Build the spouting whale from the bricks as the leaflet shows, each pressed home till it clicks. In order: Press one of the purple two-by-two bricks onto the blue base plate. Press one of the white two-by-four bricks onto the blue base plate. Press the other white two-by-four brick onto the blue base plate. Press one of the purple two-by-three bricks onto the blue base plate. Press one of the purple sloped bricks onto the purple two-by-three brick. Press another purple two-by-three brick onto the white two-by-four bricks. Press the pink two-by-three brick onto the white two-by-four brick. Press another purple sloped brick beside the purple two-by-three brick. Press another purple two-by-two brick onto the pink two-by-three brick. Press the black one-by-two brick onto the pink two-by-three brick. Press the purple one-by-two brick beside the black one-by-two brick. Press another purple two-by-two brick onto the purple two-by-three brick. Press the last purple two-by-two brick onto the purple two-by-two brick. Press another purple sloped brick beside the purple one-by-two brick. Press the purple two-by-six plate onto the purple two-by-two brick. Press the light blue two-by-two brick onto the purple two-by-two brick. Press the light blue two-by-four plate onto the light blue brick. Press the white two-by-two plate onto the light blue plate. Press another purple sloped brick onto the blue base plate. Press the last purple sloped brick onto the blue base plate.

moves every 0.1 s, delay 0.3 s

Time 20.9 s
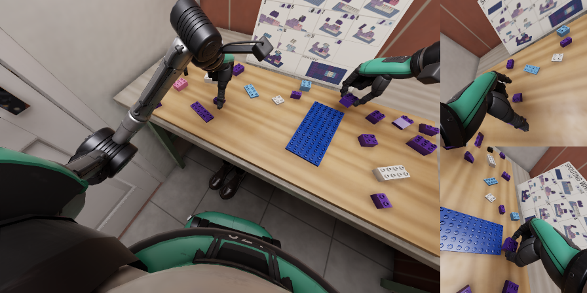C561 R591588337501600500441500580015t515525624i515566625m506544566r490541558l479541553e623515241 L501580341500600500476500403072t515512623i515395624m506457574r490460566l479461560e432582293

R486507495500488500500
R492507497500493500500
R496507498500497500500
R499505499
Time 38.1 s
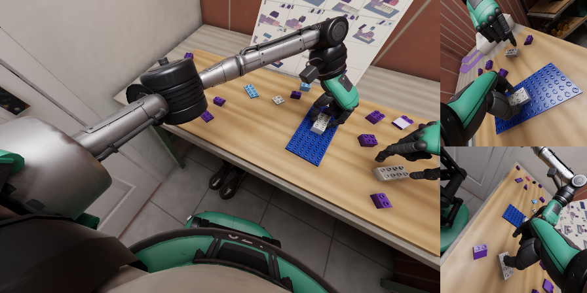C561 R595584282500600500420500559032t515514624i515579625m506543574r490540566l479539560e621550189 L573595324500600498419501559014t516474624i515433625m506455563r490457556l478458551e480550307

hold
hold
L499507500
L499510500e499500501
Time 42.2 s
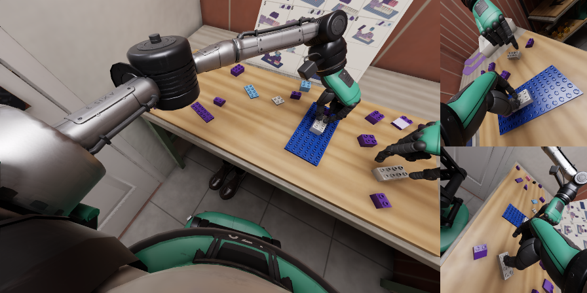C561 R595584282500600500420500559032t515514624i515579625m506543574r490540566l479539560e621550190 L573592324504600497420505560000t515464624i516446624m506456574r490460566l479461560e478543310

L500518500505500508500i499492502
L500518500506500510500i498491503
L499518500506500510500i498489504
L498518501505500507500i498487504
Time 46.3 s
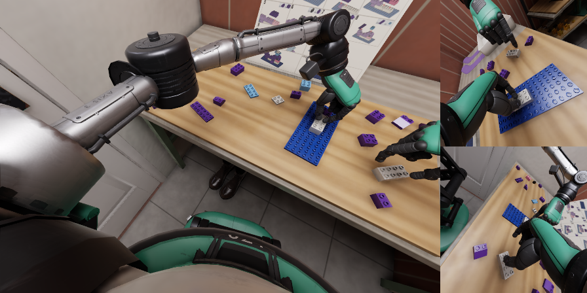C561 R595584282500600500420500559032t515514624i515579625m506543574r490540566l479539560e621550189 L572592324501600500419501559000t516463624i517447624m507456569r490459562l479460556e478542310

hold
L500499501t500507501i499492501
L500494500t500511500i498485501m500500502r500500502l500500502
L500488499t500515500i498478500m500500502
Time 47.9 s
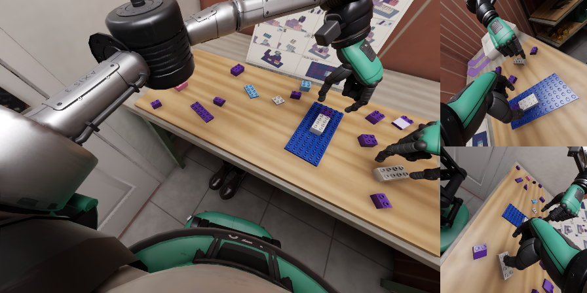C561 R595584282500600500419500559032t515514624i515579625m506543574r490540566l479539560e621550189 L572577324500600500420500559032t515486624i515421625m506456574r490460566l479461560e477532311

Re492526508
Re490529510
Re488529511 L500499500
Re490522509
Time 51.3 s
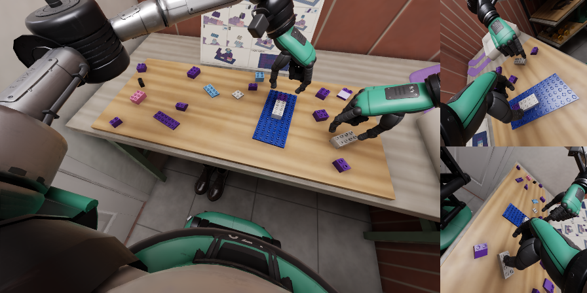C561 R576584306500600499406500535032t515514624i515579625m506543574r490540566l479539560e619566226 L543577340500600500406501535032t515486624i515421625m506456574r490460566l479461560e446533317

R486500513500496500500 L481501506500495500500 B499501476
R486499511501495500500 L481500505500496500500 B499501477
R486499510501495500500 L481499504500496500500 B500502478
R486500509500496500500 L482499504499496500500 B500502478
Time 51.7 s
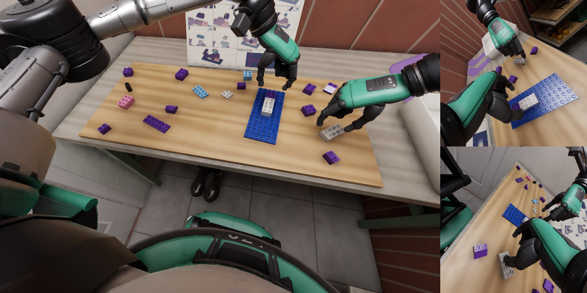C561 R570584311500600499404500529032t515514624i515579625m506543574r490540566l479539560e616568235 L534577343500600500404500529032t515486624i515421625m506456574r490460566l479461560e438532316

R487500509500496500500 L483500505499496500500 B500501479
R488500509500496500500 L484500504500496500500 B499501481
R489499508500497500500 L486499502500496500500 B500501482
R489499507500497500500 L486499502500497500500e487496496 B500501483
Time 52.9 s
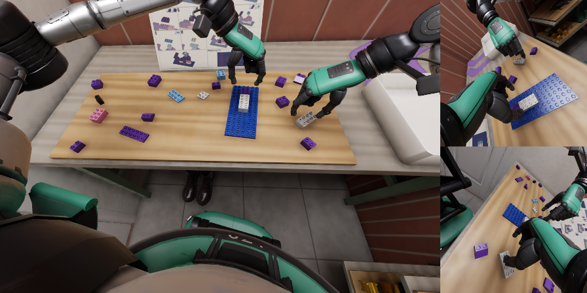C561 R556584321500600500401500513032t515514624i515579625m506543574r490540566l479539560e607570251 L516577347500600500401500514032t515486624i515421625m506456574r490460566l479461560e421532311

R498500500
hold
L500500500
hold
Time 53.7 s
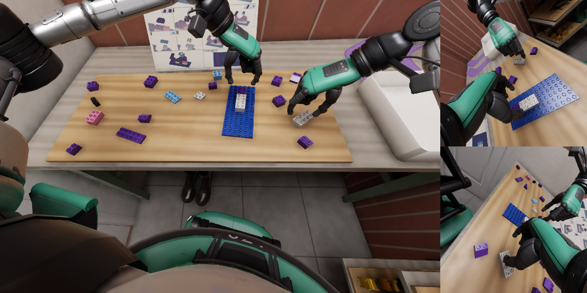C561 R554584322500600500401500512032t515514624i515579625m506543574r490540566l479539560e606570252 L514577348500600500401500513032t515486624i515421625m506456574r490460566l479461560e419532311

R509492506500509500500
R514490509500514500500
R517491511500517500500
R519491512500519500500
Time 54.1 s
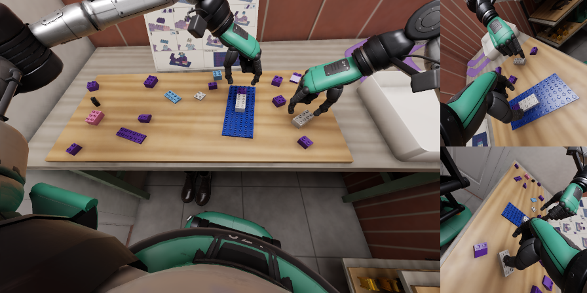C561 R556583323500600500402500518032t515514624i515579625m506543574r490540566l479539560e607569252 L514577348500600500401500513032t515486624i515421625m506456574r490460566l479461560e419532311

R519492512500519500500 L501499499
R519491513501519500500 L509497496500504500500
R518491512501519500500 L518495493500508500500
R519492512501519500500 L529499489500512500500
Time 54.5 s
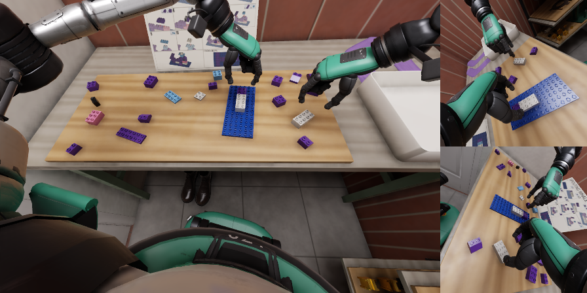C561 R563579328500600499410500543032t515514624i515579625m506543574r490540566l479539560e609567250 L514577348500600500401500513032t515486624i515421625m506456574r490460566l479461560e419532311

R519492512500519500500 L536505486500516500500
R519491513500519500500 L540510485500519500500e542505510
R519491513500519500500 L540510485500519500500e543504507
R519492512501519500500 L539510484501518500500e546505505
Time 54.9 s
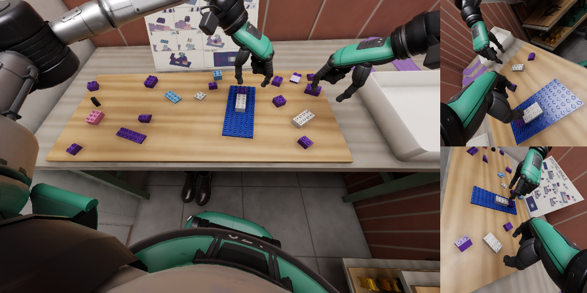C561 R571576333500600500425500566032t515514624i515579625m506543574r490540566l479539560e611566249 L525577344500600500404500529032t515486624i515421625m506456574r490460566l479461560e430533314

R518492512501519500500 L539510484501518500500e547506501
R518491512500519500500 L539510484500519500500e550506498
R518491512500519500500 L540510485500519500500e553505494
R519492512500519500500 L540512486500519500500e556505489
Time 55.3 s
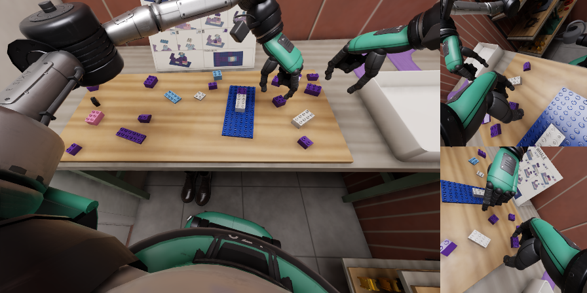C561 R579573339500600500445500584032t515514624i515579625m506543574r490540566l479539560e612564249 L541581337500600500415500553032t515486624i515421625m506456574r490460566l479461560e449535316

R519492512500519500500 L538512486501518500500e556503484
R519491512500519500500 L530513487501515500500
R518491512501519499500 L521512491501511500500
R518492513501519499500 L511511495500507500500
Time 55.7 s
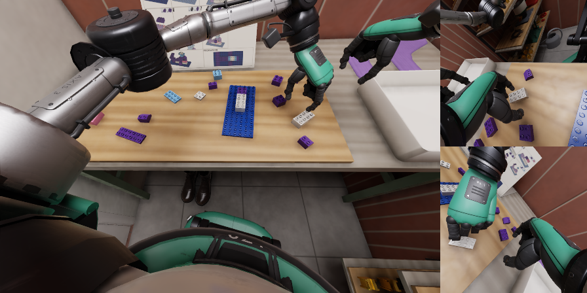C561 R586569344499600499471500596032t515514624i515579625m506543574r490540566l479539560e612561250 L558586331500600499433500574032t515486624i515421625m506456574r490460566l479461560e472537312

R517494513500518500500 L505508498
R515496511500516500500
R511499508500512500500 L500502501
R507501504500507499500
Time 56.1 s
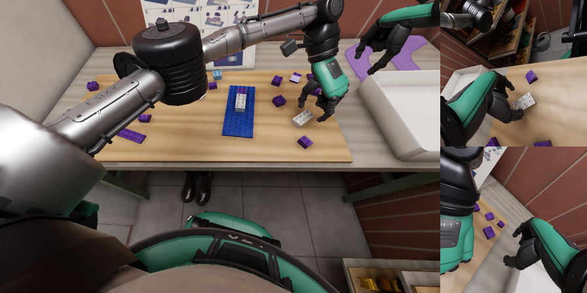C561 R594566350500600500497500600032t515514624i515579625m506543574r490540566l479539560e611559254 L564591329499600500442500582032t515486624i515421625m506456574r490460566l479461560e483538307

R504503502500503499500
R502503501 L500499499
hold
R500501500501500500500
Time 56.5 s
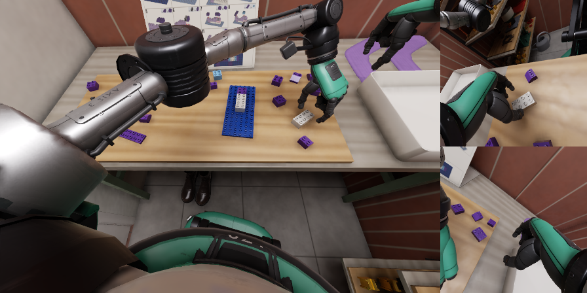C561 R598566352500600499509501600032t515514624i515579625m506543574r490540566l479539560e611558255 L564591329499600500442500581032t515486624i515421625m506456574r490460566l479461560e484539307

hold
hold
hold
hold
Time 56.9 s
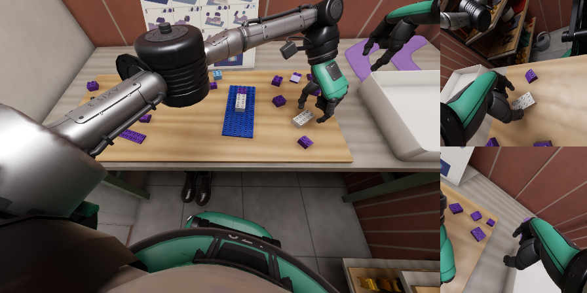C561 R598568352500600500510500600032t515514624i515579625m506543574r490540566l479539560e611559255 L564591329500600500442500581032t515486624i515421625m506456574r490460566l479461560e484539307

hold
R499498499
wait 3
R500500500 L496504502500500499500t500497500i500503500
L493509505500499499500t500495500i500505500
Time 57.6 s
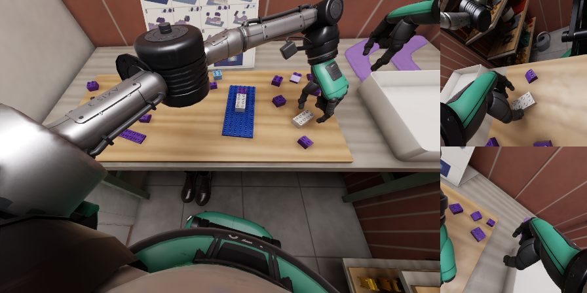C561 R598567352500600500510500600032t515514624i515579625m506543574r490540566l479539560e611559255 L564591329500600500442500581032t515486624i515421625m506456574r490460566l479461560e483539307

L494514504t500495500
L497516502t500495500i500505500
L500511500t500496500i500504500m500500501
Lt500496500i500504500
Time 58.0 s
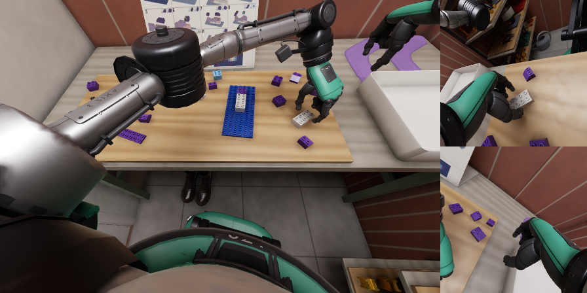C561 R598567352500600500510500600032t515514624i515579625m506543574r490540566l479539560e611559255 L562594330500600500441500581026t515482624i515424625m506456574r490460566l479461560e481541308

Lt500496500i500504500
Lt500496500i500504500
Lt500495500i500504500
L499498500t500495500i500504500
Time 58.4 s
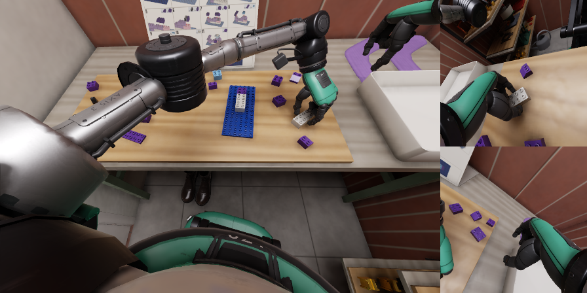C561 R598567352500600500510500600032t515514624i515579625m506543574r490540566l479539560e611559255 L562597330500600500441500581020t515477625i515428625m506456574r490460566l479461560e482542307

L495490500500497500500t500497499
L489482499500493500500t501489497i501512497m500500498r500499498l500499498
L478480499500487500500t502481494i503520494m500500497r500500497l501500497e453491519
L468484499500484500500t502479493i503521493m500500497r500500497l501500497
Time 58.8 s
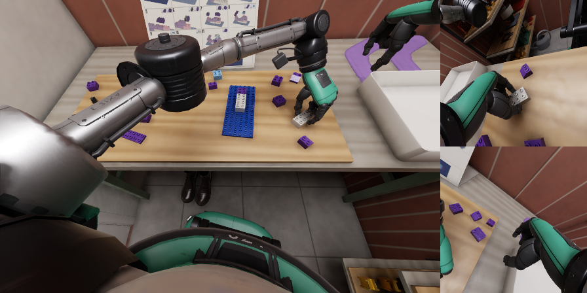C561 R598567352500600500510500600032t515514624i515579625m506543574r490540566l479539560e611559255 L562597330500600500441500581016t515474625i515430626m506456574r490460566l479461560e482542308

L461488499500482500500t502478493i503522493m500500497r500500497l501499497
L460492498499482500500m500500497r500500497l501500498
L460495498499482500500m500500497r500500497l500500498
L460497497499482500500m500500497r500500497l500500498e445494499
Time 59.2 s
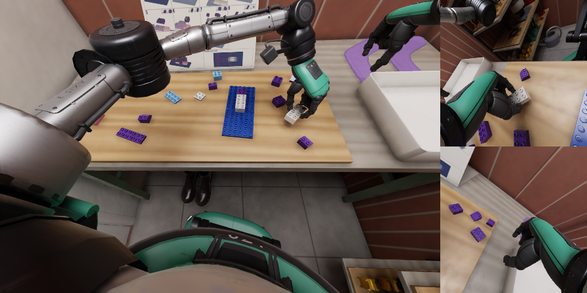C561 R598567352500600500510500600032t515514624i515579625m506543574r490540566l479539560e611559255 L552590330500600501427500568013t515472624i516432625m506456571r490460563l479461557e465539314

L460498497500482500500e447492495
L460499497500482500500m500500497r499499497l500499498e450493491
L460500498499483500500e452495487
L461501498499483500500m501500497l500499498
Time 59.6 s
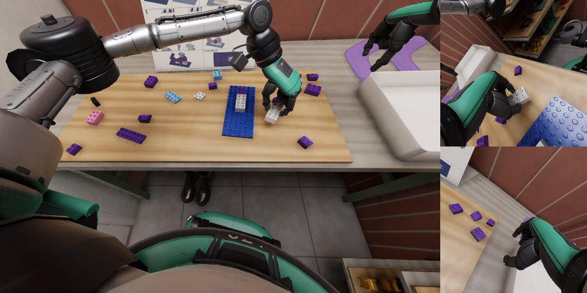C561 R598567352500600500510500600032t515514624i515579625m506543574r490540566l479539560e611559255 L533588329500600501410500543013t515472624i516432625m506456567r491460559l479460554e434537315

L468503499499485500500
L477506499500489501500m500499498r500498499l500499499
L487507499500494501500
L494506500
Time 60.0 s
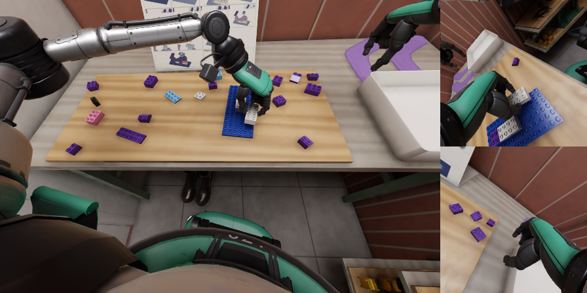C561 R598567352500600500510500600032t515514624i515579625m506543574r490540566l479539560e611559255 L518588328501600500402501520013t515472624i515432625m507456563r490459557l478459551e416535309

L498505500
L499504500
L500503500
L500502500
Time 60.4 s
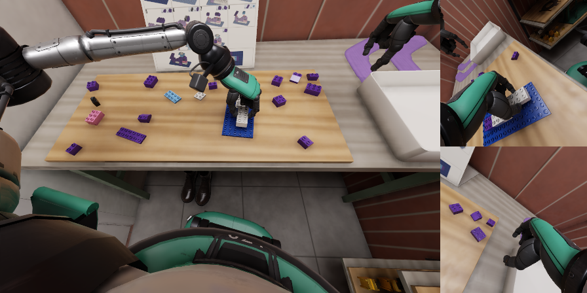C561 R598567352500600500510500600032t515514624i515579625m506543574r490540566l479539560e611559255 L514591328500600500401500515014t515472624i515432625m506455562r490457556l478458551e412536307

hold
L500500500
hold
hold
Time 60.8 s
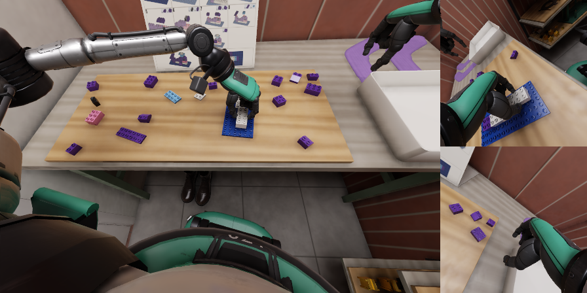C561 R598567352500600500510500600032t515514624i515579625m506543574r490540566l479539560e611559255 L514592328500600500401500515014t515472624i515432625m506455562r490457556l478458551e412536307

hold
hold
hold
L501499499
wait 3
L498501503500499499500
L496503506
L495504508500498498500
L495503507
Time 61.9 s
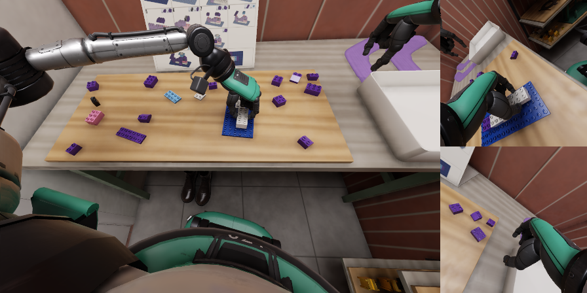C561 R598567352500600500510500600032t515514624i515579625m506543574r490540566l479539560e611559255 L514592328500600500401500515014t515472624i515432625m506455562r490457556l478458551e412536307

L497504505
L499504502
L501504500
L500504500
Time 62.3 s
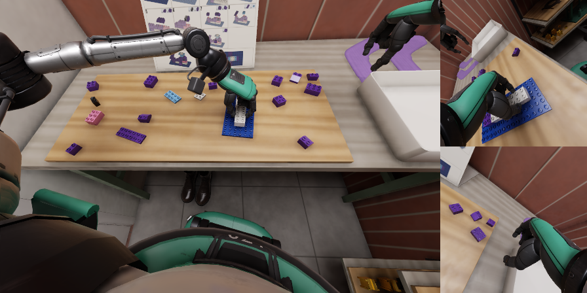C561 R598567352500600500510500600032t515514624i515579625m506543574r490540566l479539560e611559255 L512593331502600500401502513014t515472624i515432625m506455562r490457556l478458551e411537306

L500504500
hold
hold
L500503500
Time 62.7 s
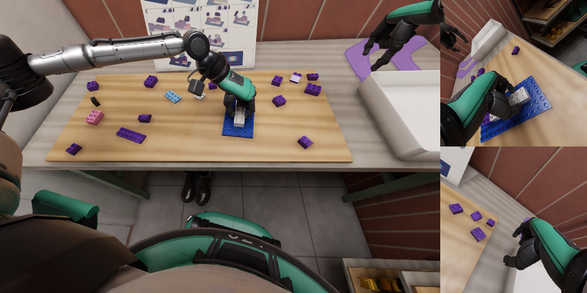C561 R598567352500600500510500600032t515514624i515579625m506543574r490540566l479539560e611559255 L512595331502600500401502513014t515472624i515432625m506455562r490457556l478458551e411538306

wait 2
L500500500
L499498500
L499498500
R500499500 L499498501
L499499500
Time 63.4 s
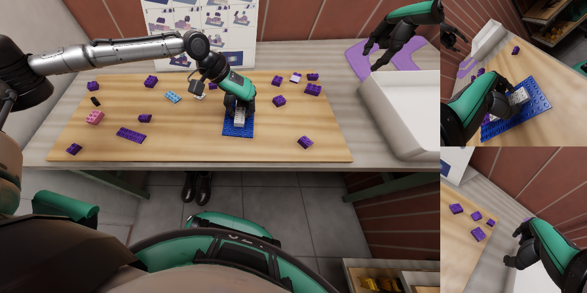C561 R598567352500600500510500600032t515514624i515579625m506543574r490540566l479539560e611559255 L512595332502600500401502513014t515472624i515432625m506455562r490457556l478458551e411538306

L499500500
L500502500
L500504500
L500504500
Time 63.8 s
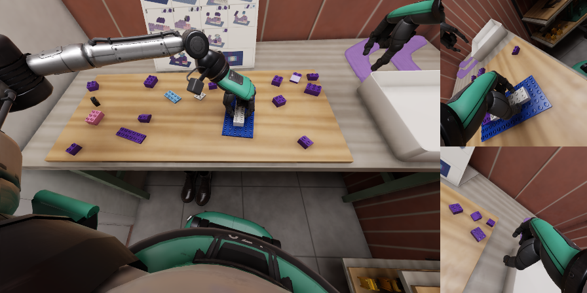C561 R598567352500600500510500600032t515514624i515579625m506543574r490540566l479539560e611559255 L512594332502600500401502513014t515472624i515432625m506455562r490457556l478458551e411538306

hold
L500503500499500500500
hold
hold
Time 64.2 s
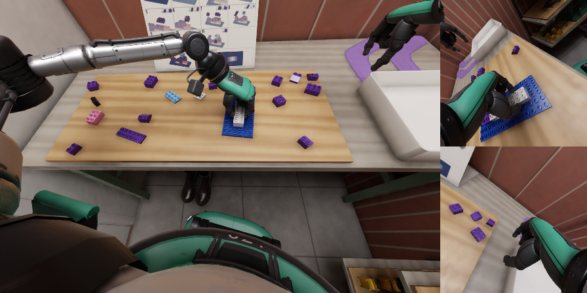C561 R598567352500600500510500600032t515514624i515579625m506543574r490540566l479539560e611559255 L512595332502600500401502513014t515472624i515432625m506455562r490457556l478458551e411538306

L500502499t501484496i502517495
L500500499t500495499i500506499e500496500
Lt500501500i500499500
L500499500
L500493500500500501500t501501500i501498500
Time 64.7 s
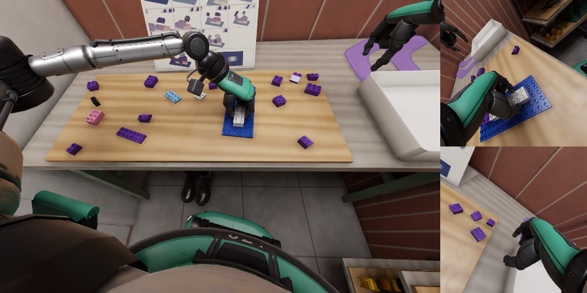C561 R598567352500600500510500600032t515514624i515579625m506543574r490540566l479539560e611559255 L512595332502600500401502513014t515473624i515432625m506455562r490457556l478458551e411538306

L500486500500501502500t500502500i500498500
L501487500t500503500i500497500
Lt500504500i500499500m500501504r500502502l500501501
Lm500502507r500501504l500501503
